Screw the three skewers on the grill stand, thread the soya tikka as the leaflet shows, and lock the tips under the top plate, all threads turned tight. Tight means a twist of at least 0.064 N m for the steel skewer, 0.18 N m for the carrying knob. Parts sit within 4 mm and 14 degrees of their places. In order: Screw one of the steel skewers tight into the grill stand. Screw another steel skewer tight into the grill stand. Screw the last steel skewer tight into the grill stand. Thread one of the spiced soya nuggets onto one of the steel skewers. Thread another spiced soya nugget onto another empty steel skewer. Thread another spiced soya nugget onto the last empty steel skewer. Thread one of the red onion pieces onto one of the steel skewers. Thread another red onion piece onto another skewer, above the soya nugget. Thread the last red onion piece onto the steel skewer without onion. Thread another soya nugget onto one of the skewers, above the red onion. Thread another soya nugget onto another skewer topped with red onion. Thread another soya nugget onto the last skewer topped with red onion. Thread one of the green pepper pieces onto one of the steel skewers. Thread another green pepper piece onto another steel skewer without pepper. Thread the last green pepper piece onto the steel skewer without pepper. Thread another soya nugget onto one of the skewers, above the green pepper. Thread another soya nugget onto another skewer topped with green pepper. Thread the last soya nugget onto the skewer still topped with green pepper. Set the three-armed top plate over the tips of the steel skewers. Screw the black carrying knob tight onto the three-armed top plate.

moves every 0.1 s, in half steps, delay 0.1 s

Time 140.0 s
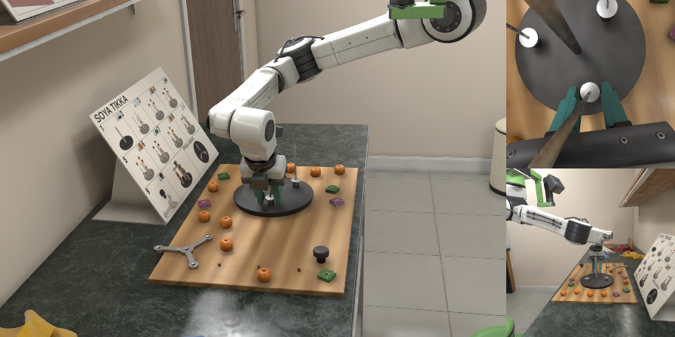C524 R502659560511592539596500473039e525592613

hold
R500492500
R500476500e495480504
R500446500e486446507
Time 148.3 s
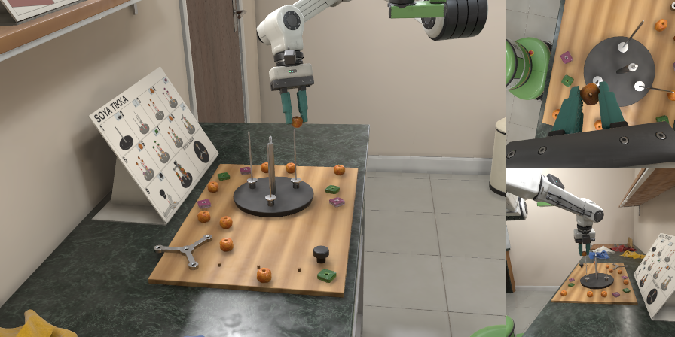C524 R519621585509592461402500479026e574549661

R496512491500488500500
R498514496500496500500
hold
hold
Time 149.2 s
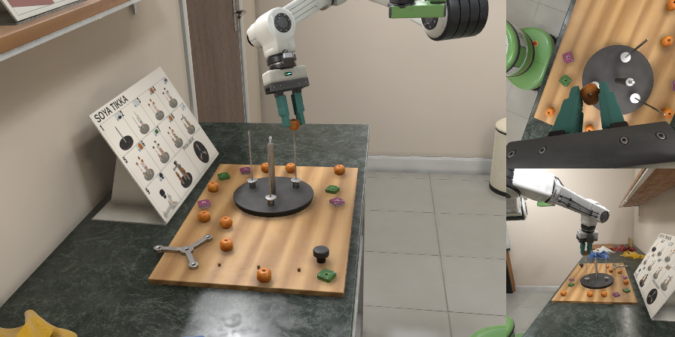C524 R518623582514592463406500467026e568552660

R500538500
R500554500
R500572500
R500584500
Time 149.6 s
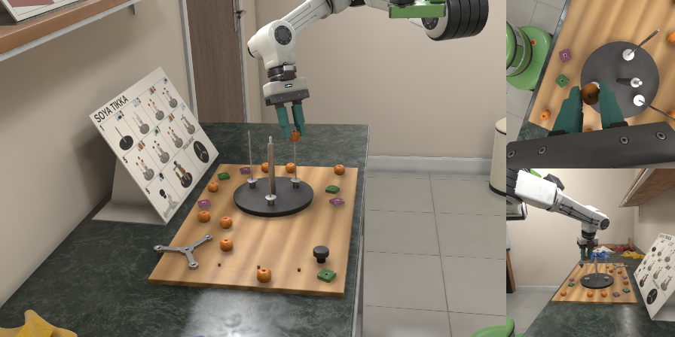C524 R518633582514592462406500467026e567559659

R500588500
R502584499
R502564499501500502497
R500542500501500502514
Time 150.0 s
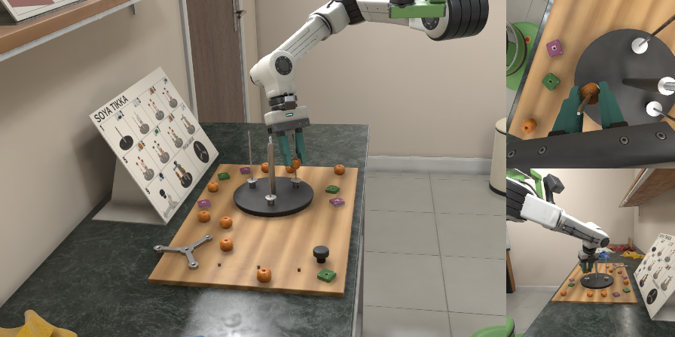C524 R518651582514592462406500467026e565569658

R500518500
R500506500
hold
hold
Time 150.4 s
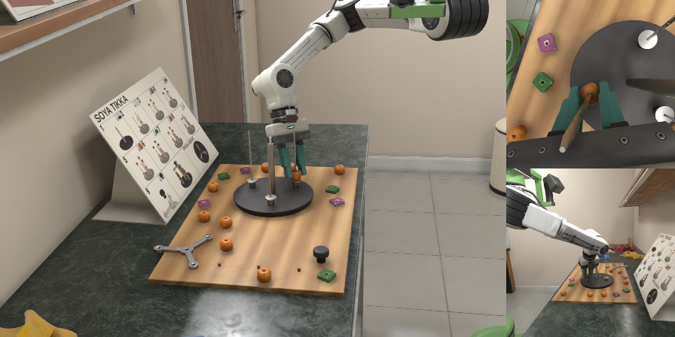C524 R518655582513592463406500467031e565571658

hold
hold
hold
R501484502
R502472508500496500500
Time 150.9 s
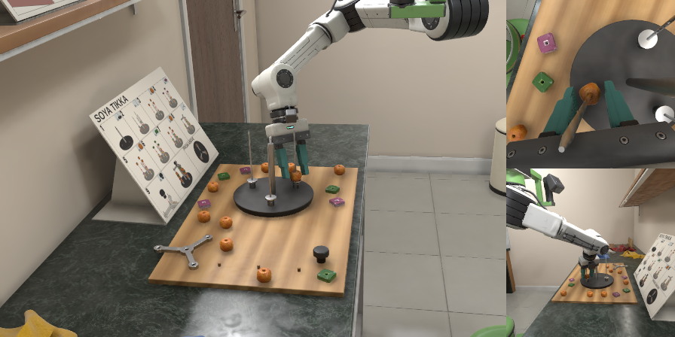C524 R518654582513592463406500467040e565570658

R499474527500488500500
R499486549500476500500
R499498578500464500500
R499504596500454500500
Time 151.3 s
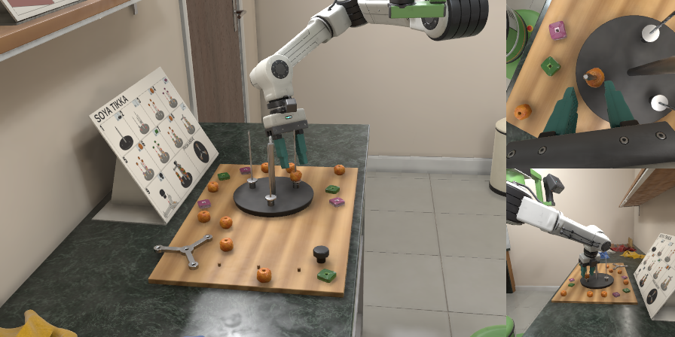C524 R518650590517592465411500455040e567568659

R497506601499452498500
R498508594500454500500
R499506569500466500500
R499502545502478499500
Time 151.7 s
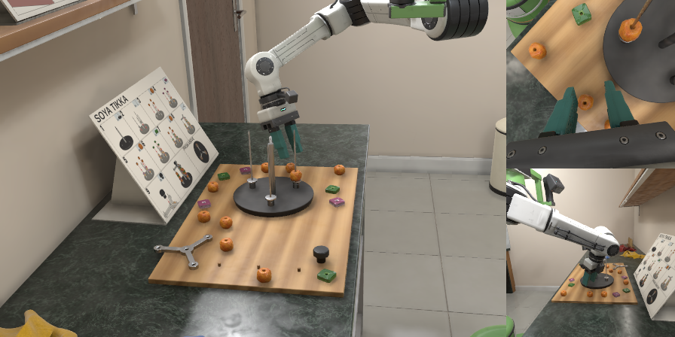C524 R517652611529592472431499427040e570568660

R499500521
hold
R502500499500500500500
hold
R500500500
R500506500
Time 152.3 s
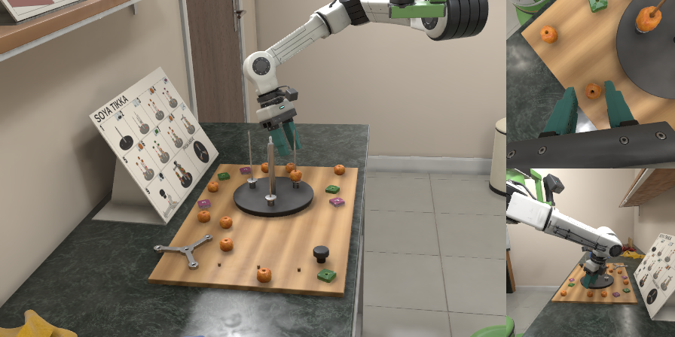C524 R517652614530592474435500424040e569567660

R499516503
R499532503
R498548501
R500552500
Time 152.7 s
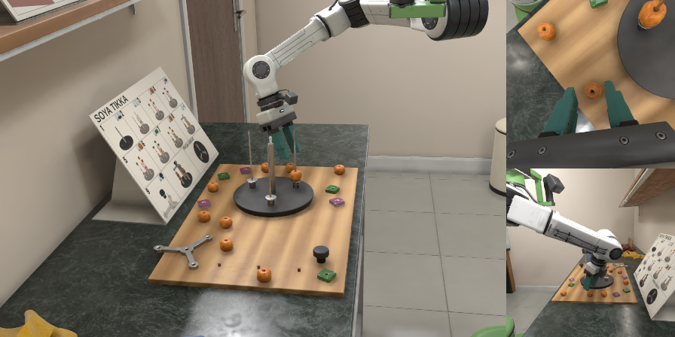C524 R517657614530592474435500424040e568571659

R500542500
R500524500
R500510500
hold
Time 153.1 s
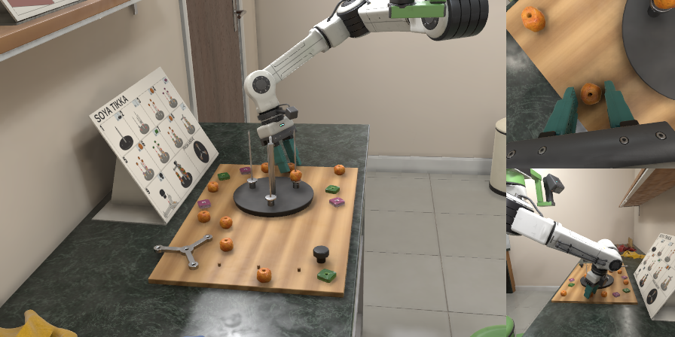C524 R517665614530592474435500424040e568575658

hold
R500498500500500500497
hold
hold
hold
